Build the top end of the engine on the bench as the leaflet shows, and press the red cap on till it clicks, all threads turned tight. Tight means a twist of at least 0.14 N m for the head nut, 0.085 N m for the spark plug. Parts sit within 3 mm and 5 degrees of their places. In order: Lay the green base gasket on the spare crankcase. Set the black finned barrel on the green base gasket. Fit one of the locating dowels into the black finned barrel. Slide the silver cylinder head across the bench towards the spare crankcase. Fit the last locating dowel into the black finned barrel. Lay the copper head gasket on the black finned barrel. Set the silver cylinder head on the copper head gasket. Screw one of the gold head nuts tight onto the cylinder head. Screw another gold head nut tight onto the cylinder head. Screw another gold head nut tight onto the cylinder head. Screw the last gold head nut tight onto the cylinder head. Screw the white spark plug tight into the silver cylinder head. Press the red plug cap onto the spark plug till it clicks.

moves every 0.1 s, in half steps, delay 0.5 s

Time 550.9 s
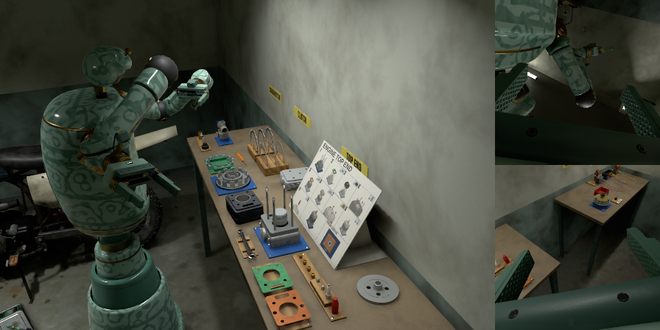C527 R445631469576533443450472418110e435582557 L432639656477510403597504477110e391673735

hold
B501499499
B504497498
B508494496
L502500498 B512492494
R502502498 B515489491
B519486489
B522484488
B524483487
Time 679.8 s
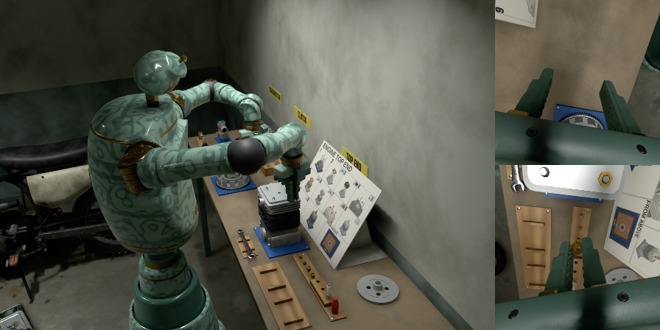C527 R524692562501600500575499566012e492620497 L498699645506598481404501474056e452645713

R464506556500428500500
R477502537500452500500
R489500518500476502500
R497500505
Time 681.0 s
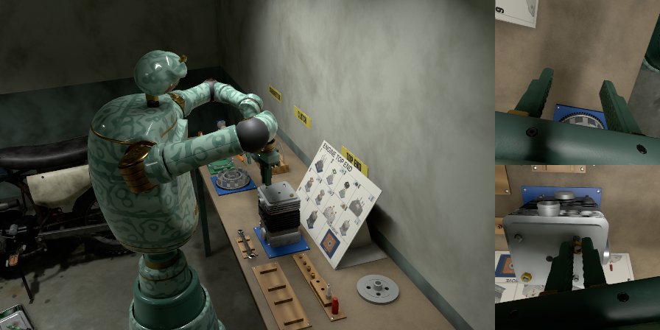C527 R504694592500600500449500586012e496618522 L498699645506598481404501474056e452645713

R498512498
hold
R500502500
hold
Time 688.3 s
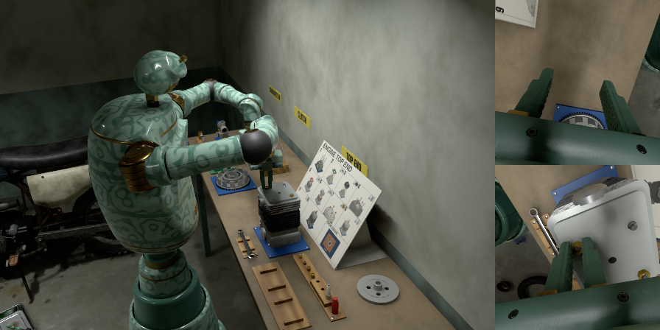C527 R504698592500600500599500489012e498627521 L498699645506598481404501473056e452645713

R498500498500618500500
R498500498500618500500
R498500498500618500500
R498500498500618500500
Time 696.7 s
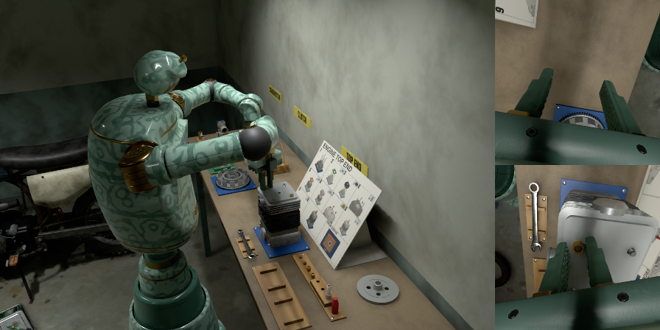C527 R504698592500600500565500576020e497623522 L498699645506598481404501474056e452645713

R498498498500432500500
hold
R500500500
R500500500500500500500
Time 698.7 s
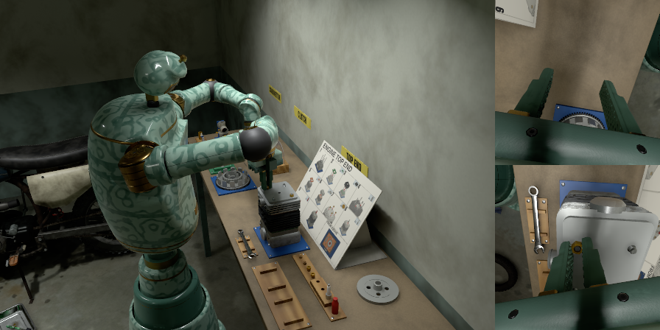C527 R504698592500600500590500544012e497625521 L498699645506598481404501473056e452645713

R498500498500618500500e503528495
R498500498500618500500
R498500498500618500500
R498500498500616500500
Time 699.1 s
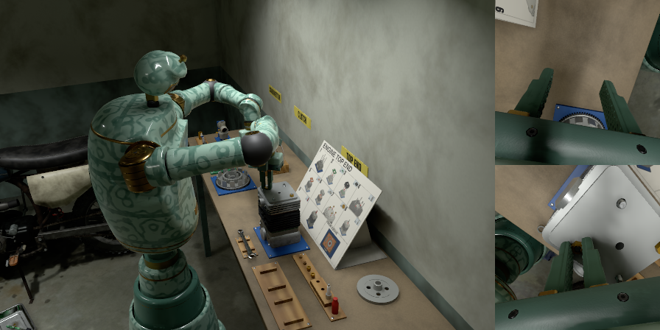C527 R504698592500600500590500457012e498628521 L498699645506598481404501473056e452645713

R498500498500618500500
R498500498500618500500
R498500498500618500500
R498500498500618500500
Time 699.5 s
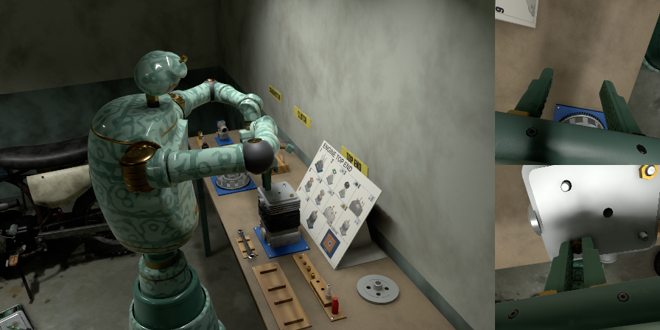C527 R504698592501600500522500402012e498633520 L498699645506598481404501474056e452645713

R498500498500618500500
R498502498500600500512
R498500498500518500500
R498500498500430502500e500490498
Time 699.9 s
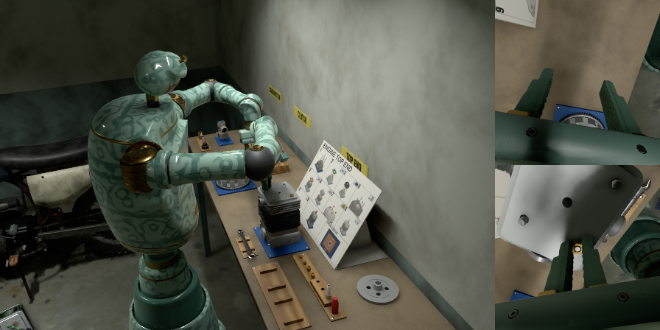C527 R504698592501600500438500422012e499638519 L498699645506598481404501474056e452645713

R500500500500390502500
R500500500502382500500
R498498500502380500500
R500498500500380500500
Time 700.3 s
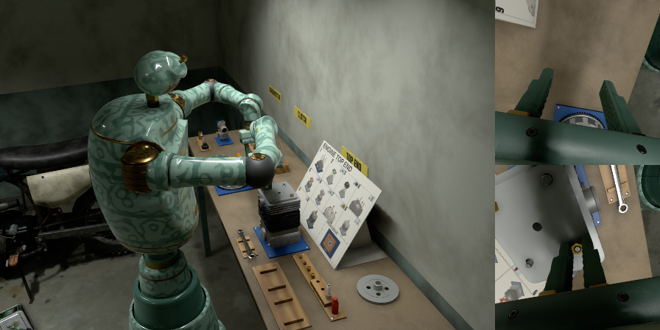C527 R504698592500600499400500495014e498644519 L498699645506598481404501474056e452645713

R500498500500382500500
R498498500500384500500
R498498500500384500500
R500498500500382500500
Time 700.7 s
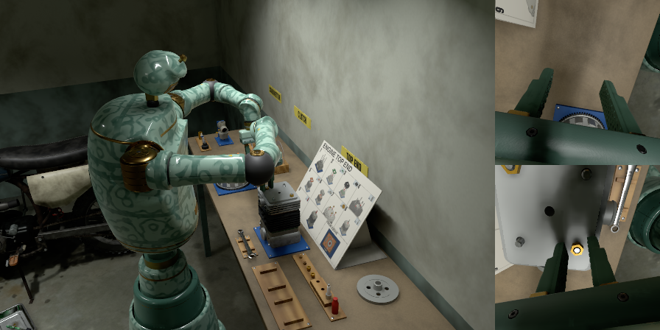C527 R504699592500600500434500425024e498638519 L498699645506598481404501474056e452645713

R500498500500382500500
R500498500500382500500
R500500500500382500500
R498500500500382502500
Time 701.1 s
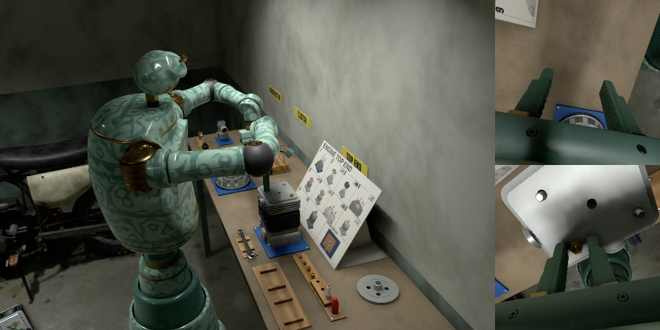C527 R504699592500600500518500402024e498632520 L498699645506598481404501474056e452645713

R498498498500382502500
R500498500500382500496
R500498500500382500500
R498498500500384500500
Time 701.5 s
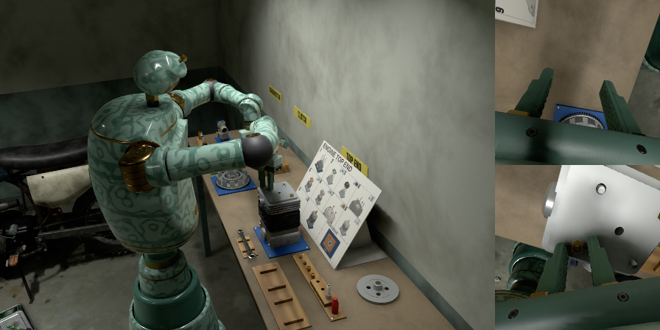C527 R504698592500600500582500443024e498628521 L498699645506598481404501474056e452645713

R498500498500384500500e498492502
R500500498500382500500
R500498500500382500500
R500498500500382500500
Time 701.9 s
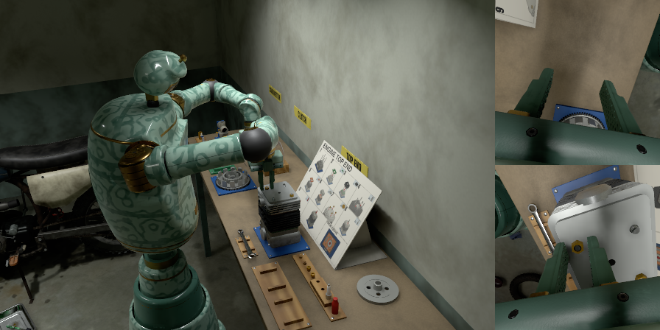C527 R504699592500600500596500529023e497624522 L498699645506598481404501474056e452645713

R498500500500382500500
R498500500500390500500
R500498500500432500500
R500498500
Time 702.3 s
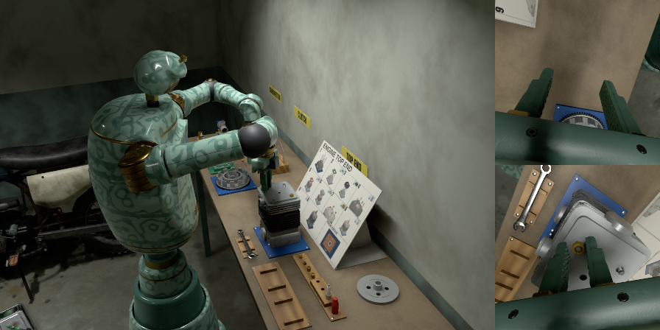C527 R504699592500600500526500596020e496621523 L498699645506598481404501474056e452645713

hold
R498500500498500500500
hold
R500498498500500500500
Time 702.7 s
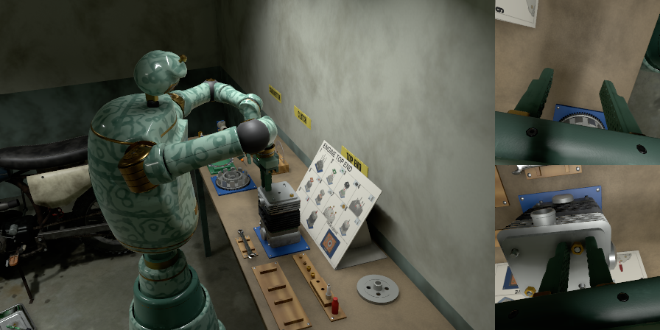C527 R504699592500600500447500585020e496619523 L498699645506598481404501474056e452645713

R500498498
R500500500500508500480
R498500500500550500500
R498500500500594500487
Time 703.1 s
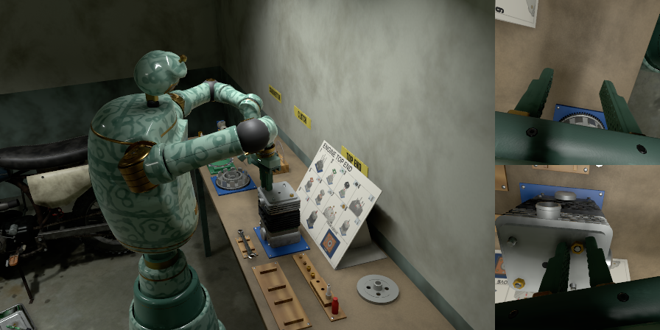C527 R504699592500600499443500582020e496619524 L498699645506598481404501473056e452645713

R498498498500614500500
R498498498500618500500
R498498498500618500500e505520493
R498498498500618500500
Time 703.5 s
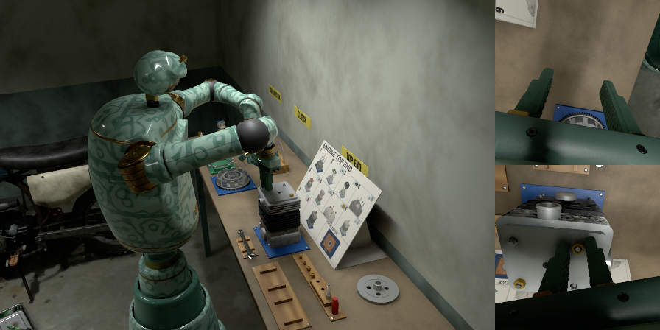C527 R504699592500600500445500584020e496619524 L498699645506598481404501474056e452645713

R500498498500618500500
R500498498500618500500
R500500498500618498500
R498500498500618498500
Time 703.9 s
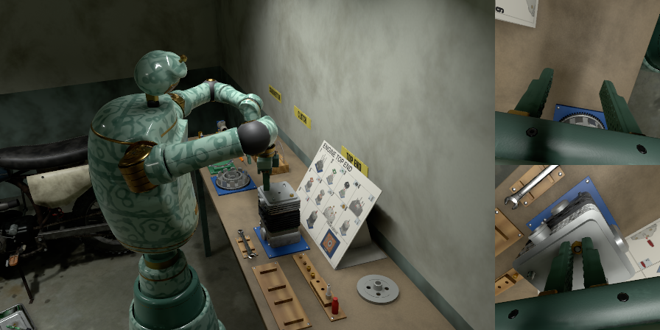C527 R504699592500600500532500595012e497622522 L498699645506598481404501473056e452645713

R498500498500618500500
R498500498500618500500
R498500498500618500500
R498500498500618500500
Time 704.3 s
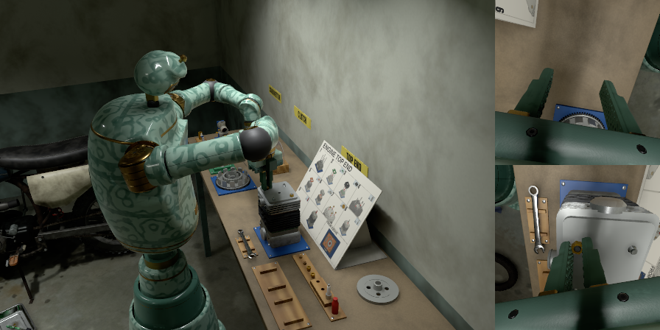C527 R504699592500600500590500544012e497625522 L498699645506598481404501473056e452645713

R498500498500618500500
R498500498500618500500
R498500498500618500500
R498500498500618500500e502530498
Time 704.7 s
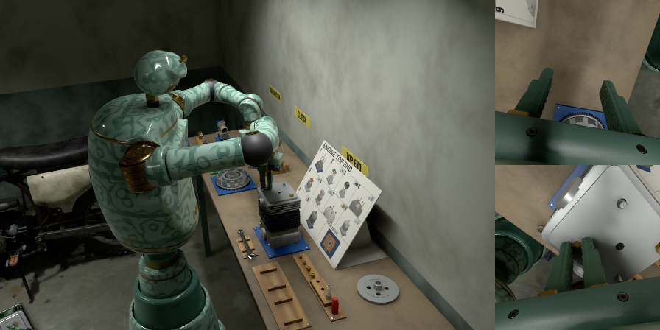C527 R504699592500600500590500457012e498628521 L498699645506598481404501473056e452645713

R498500498500618500500
R498500498500618500500
R498500498500618500500
R498500498500616500500
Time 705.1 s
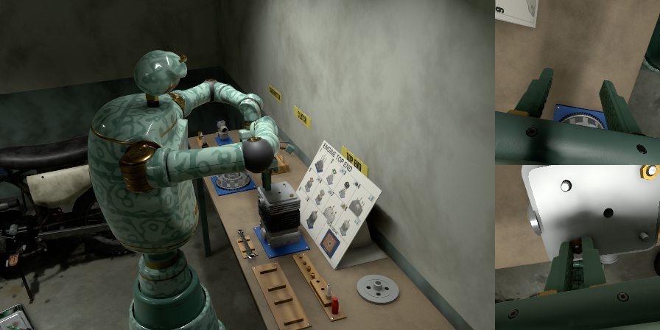C527 R504699592500600500523500403012e498632520 L498699645506598481404501474056e452645713

R498500498500616502500
R498500498500602502512
R498500498500520500500
R500500498500430500500
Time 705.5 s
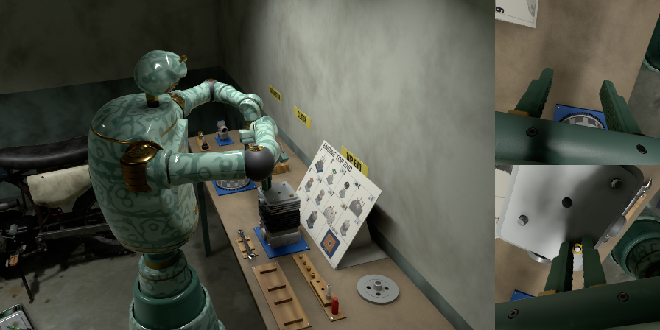C527 R504699592501600500429501429012e498640519 L498699645506598481404501473056e452645713

R500500500500388500500
R500498500500382500500
R498498500500382502500
R498498500500382502500
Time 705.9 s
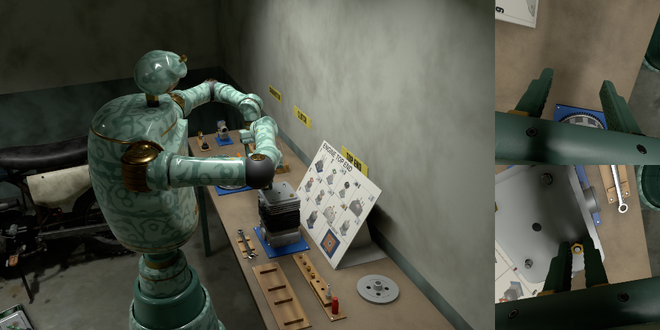C527 R504699592500600500400500495025e498644519 L498699645506598481404501474056e452645713

R500498500500382500500
R500498500500382500500
R498498500500382500500
R500498500502382500500e499484504
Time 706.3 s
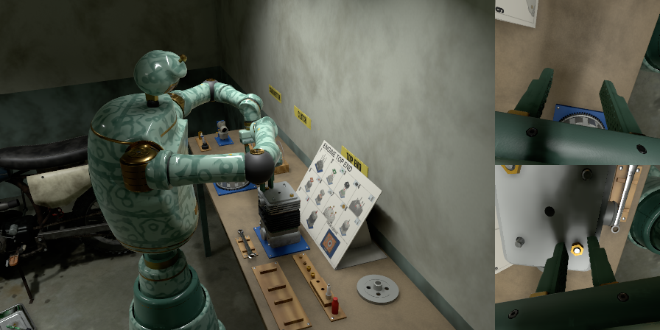C527 R504699592500600500426500433024e498639519 L498699645506598481404501474056e452645713

R500500500500382500500
R498500498500384500500
R500498500500382500500
R500498500500382500500
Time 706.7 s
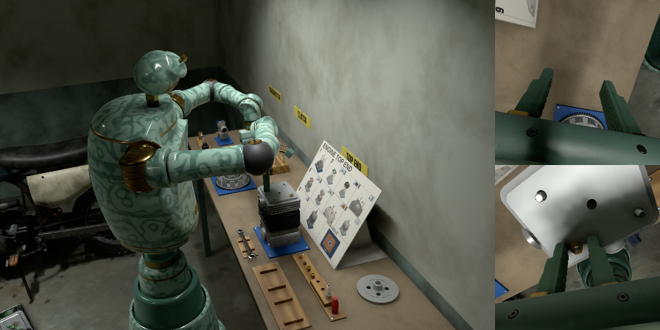C527 R504699592500600499507499400024e498633520 L498699645506598481404501474056e452645713

R498498500500382502500
R498500500500382502496
R500498500500382500500
R500498500500382500500
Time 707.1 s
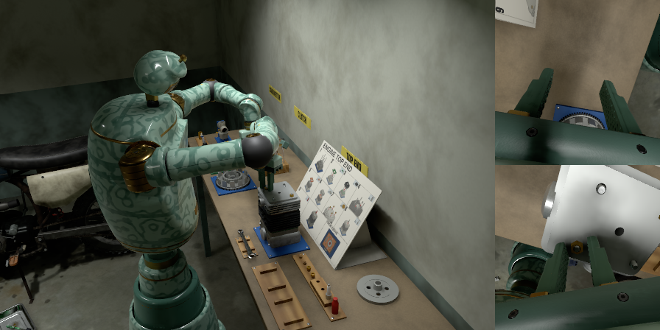C527 R504699592500600500582500443024e498629521 L498699645506598481404501474056e452645713

R500500500500382500500
R500498498500384500500
R498498498500384502500
R498498500500382500500
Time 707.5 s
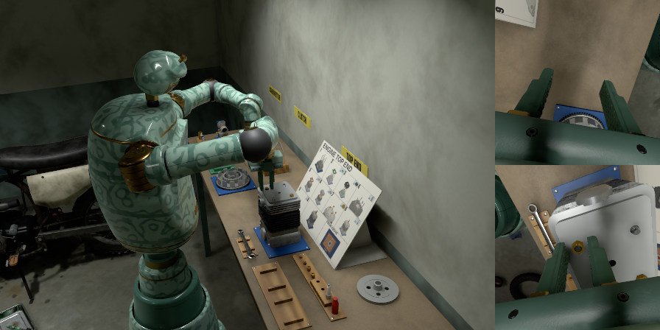C527 R504699592500600500592500540020e497624522 L498699645506598481404501474056e452645713

R498500500500382500500
R500500500500390500500
R500498500500432500500
R500498500500476500500
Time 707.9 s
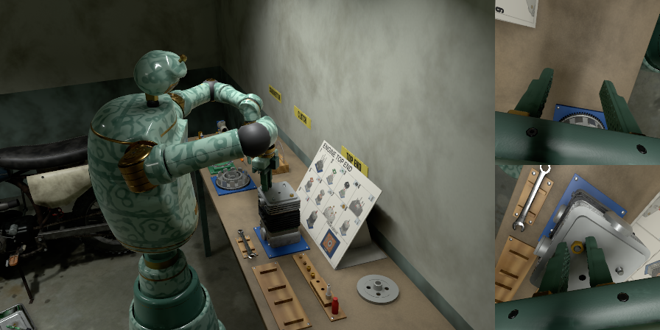C527 R504699592500600500537500593020e496621523 L498699645506598481404501474056e452645713

hold
hold
R498500500500550500480
R498500500500598500487e504514497
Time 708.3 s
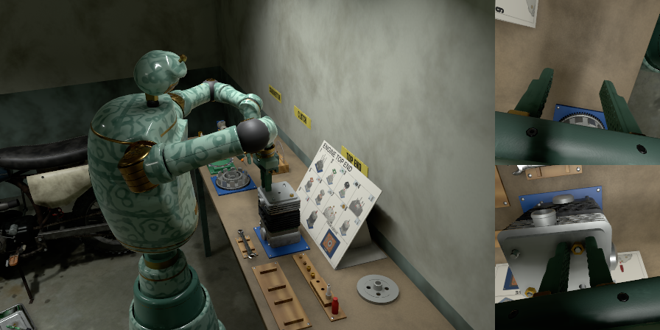C527 R504699592500600500447500585020e496619523 L498699645506598481404501474056e452645713

R498500498500614500500
R500500498500616500500
R500500498500616500495
R500500498500616500500
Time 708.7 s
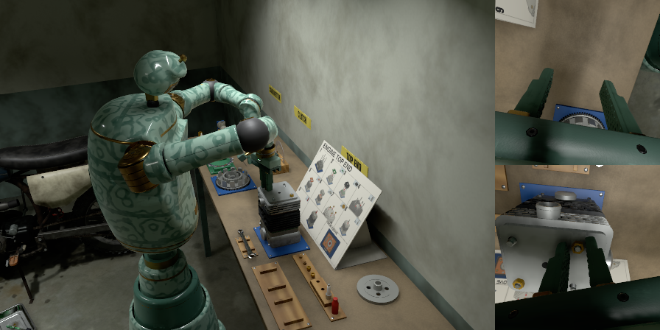C527 R504699592500600500443500582020e496619523 L498699645506598481404501474056e452645713

R500500498500616500500
R500500498500616500500
R500500498500616500500
R500500498500616500500
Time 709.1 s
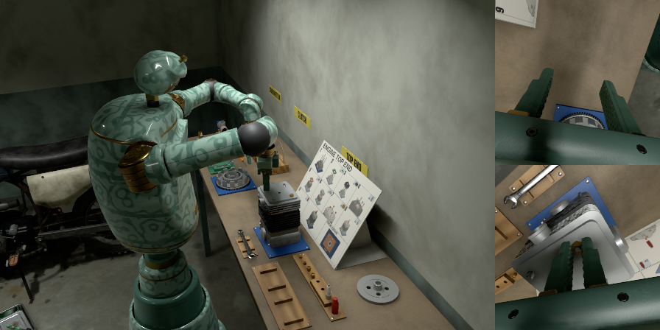C527 R504699592500600500520500598012e497621523 L498699645506598481404501474056e452645713

R500500498500616500500e504520497
R500500498500616500500
R498500498500616500500
R498500498500616500500
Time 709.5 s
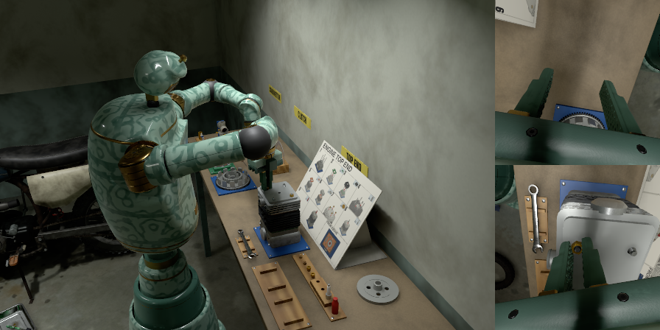C527 R504699592500600500588500547012e497624522 L498699645506598481404501473056e452645713

R498500498498616500500
R498500498498616500500
R498500498500614500500e503530493
R498500498500610500500
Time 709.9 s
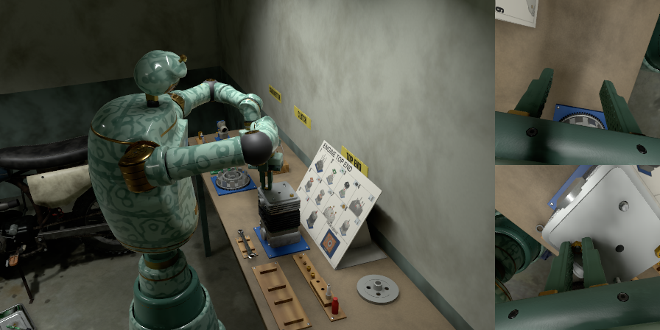C527 R504699592500600500587500451012e498629520 L498699645506598481404501473056e452645713

R498500498500590500500
R498500498500562500500
R498500498500534500500
hold
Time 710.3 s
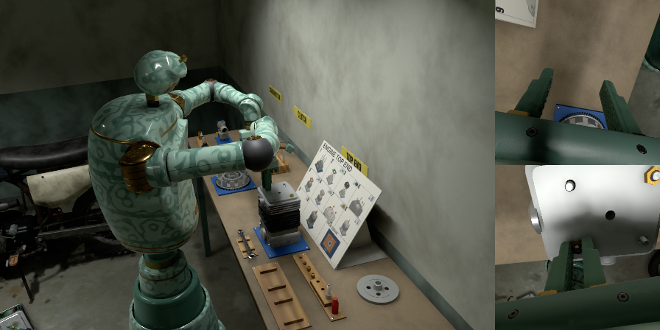C527 R504699592500600500518500402012e498633520 L498699645506598481404501474056e452645713

hold
R500500498500500500511
hold
hold
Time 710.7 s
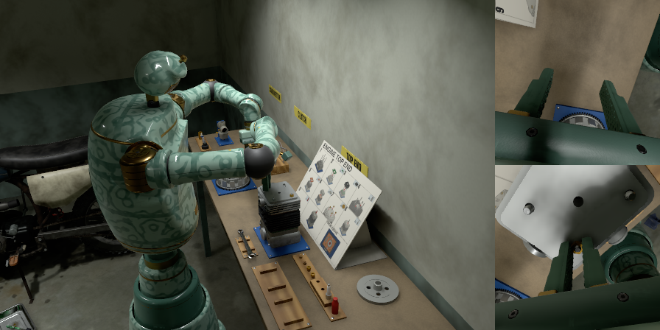C527 R504699592500600500461500408013e499637519 L498699645506598481404501474056e452645713

hold
hold
hold
hold
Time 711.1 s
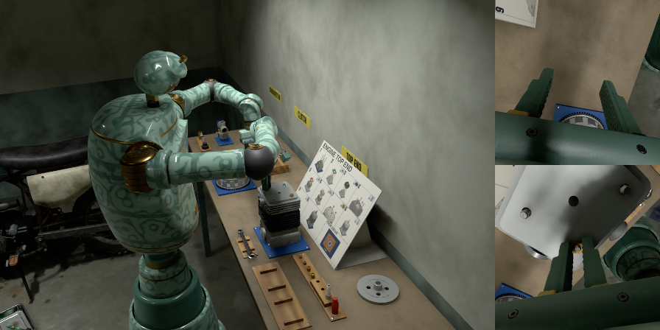C527 R504699592500600500458500409024e499637519 L498699645506598481404501474056e452645713

R504478489500494500500
R513460475500486500500
R531470443500466500500
R548490413500446500500
R555498397500438500500
R559498395500436500500
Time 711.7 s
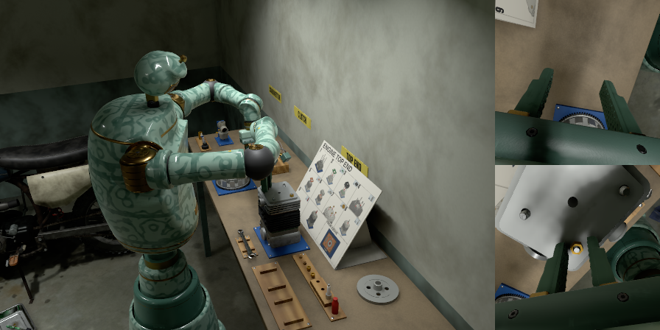C527 R504699592500600500458500409024e499637519 L498699645506598481404501474056e452645713

R559500395500434500500
R557500395498434500500
R559504397498432500500
R556516401500426500500
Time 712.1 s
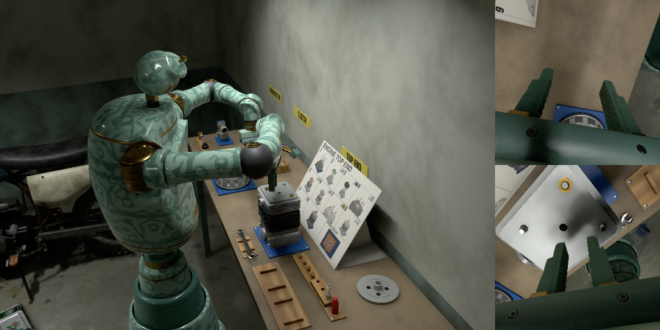C527 R511693580500600500482500402024e497631508 L498699645506598481404501474056e452645713

R544550422500418498500
R529586449500412498500
R513610475500414500500
R503618493500424500500
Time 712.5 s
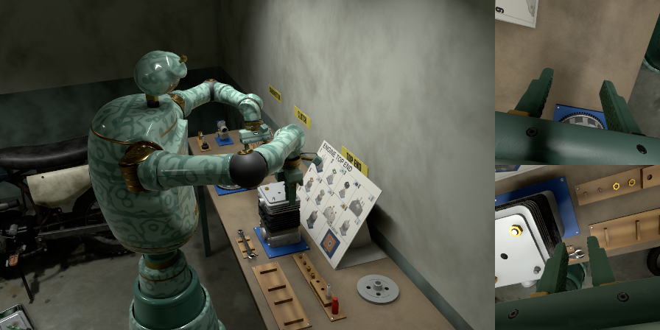C527 R526694554500600500537500407024e491627489 L498699645506598481404501473056e452645713

R498620500500450498500
R498614502500478498500
R498596502500492498500
R496570503
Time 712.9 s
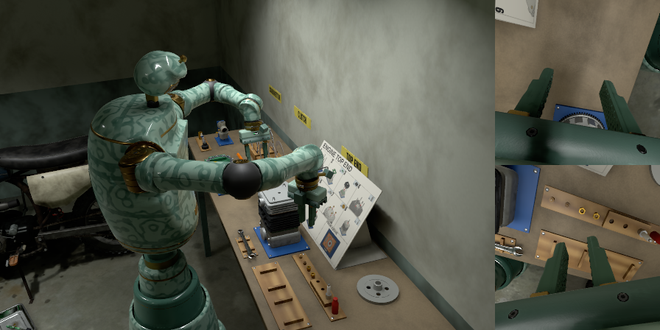C527 R534704540500600500580500440024e489632485 L498699645506598481404501473056e452645713

R496538503
R498512502
hold
hold
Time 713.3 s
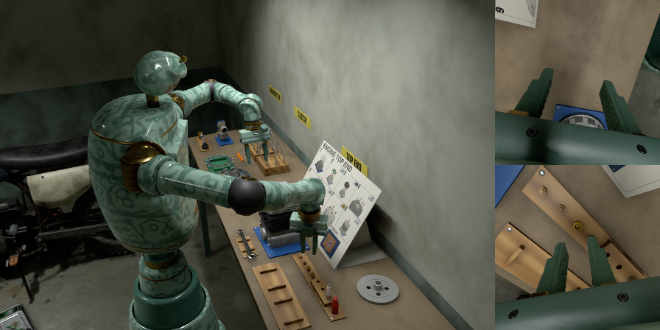C527 R535730538499600500597501475024e491646488 L498699645506598481404501473056e452645713

R500506502
R500514502
R500514502
R500508500
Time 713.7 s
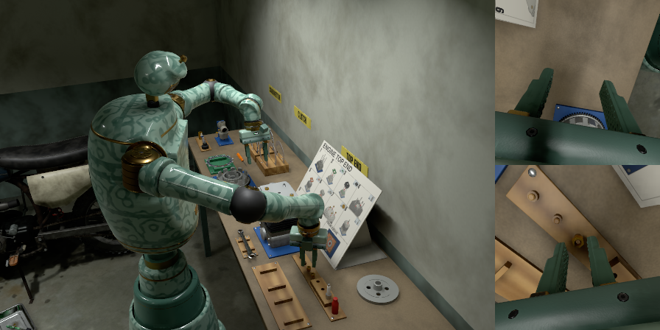C527 R535740539500600500597500476024e491652490 L498699645506598481404501474056e452645713

hold
hold
R500500500500500500476
hold
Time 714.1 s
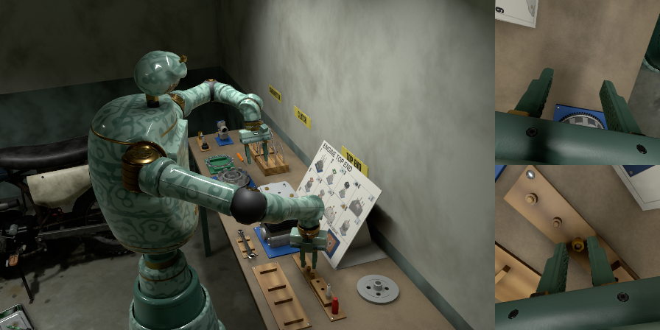C527 R535742539500600500597500476024e491653491 L498699645506598481404501474056e452645713

hold
hold
hold
hold
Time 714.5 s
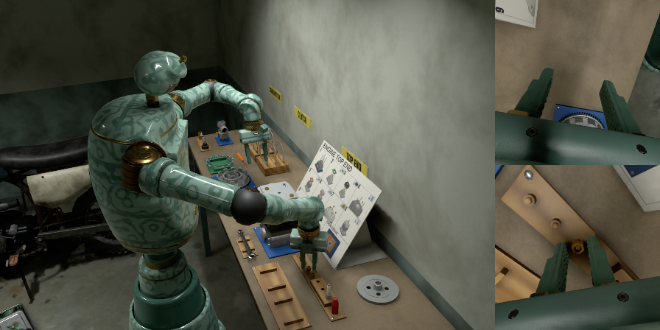C527 R535743539500600500597500476024e491653491 L498699645506598481404501474056e452645713

R498472500
R498442500500498500500
R498414502500494500500
R499396504500484500500
R496388513500452502500
R493388524500420502500
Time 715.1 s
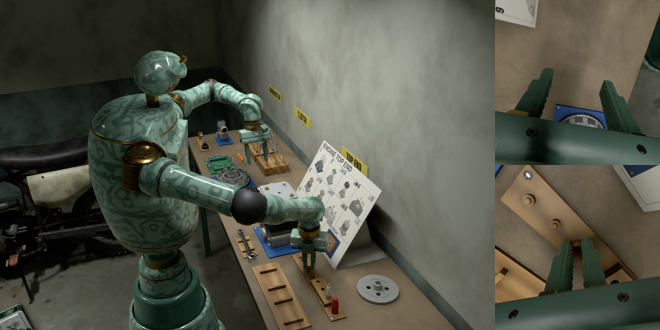C527 R535743539500600500597500476012e491654491 L498699645506598481404501474056e452645713

R492388530500404502500
R490392533500402502500
R487408547500402500500
R483428567500402500500
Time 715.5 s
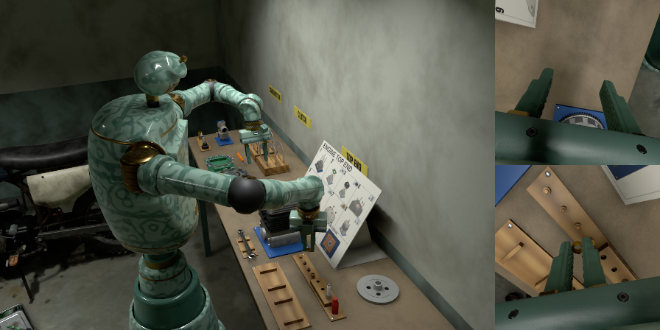C527 R535723540501600500599499486012e491643488 L498699645506598481404501474056e452645713

R477458590498410500500
R472486607500418500500
R470502614500422500500
R470508614500426500500
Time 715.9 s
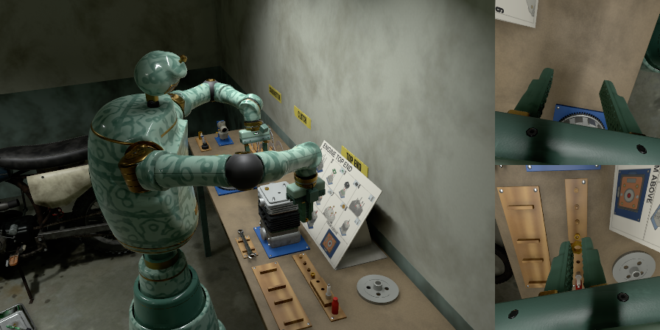C527 R533699547500600501584500555012e491627489 L498699645506598481404501474056e452645713

R471508612502430500500
R472508605502434500500
R478506582502448500500
R485502558502464498500
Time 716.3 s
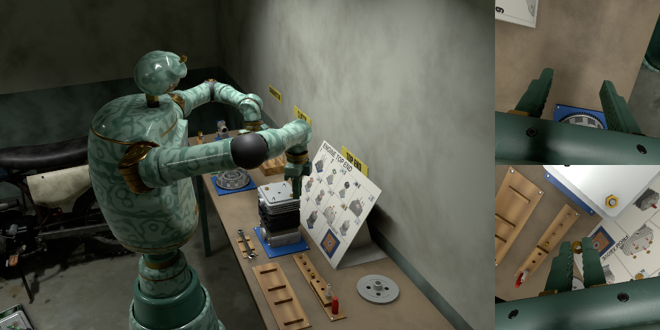C527 R527692571500600499524501597012e495620507 L498699645506598481404501473056e452645713

R491500528502480498500
R497500507
hold
hold
